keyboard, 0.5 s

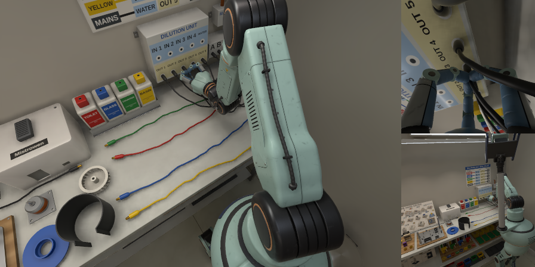R -60 565 674, -61 10 79, -55 66 -51, 1, tips 0 -5 130, 8 5 132, -8 5 131. Base. Head -32 58. Camera 695, 0 85 53, 100 0 0

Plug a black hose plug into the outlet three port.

> w1 x1 index 1 1 0 middle -1 0 0
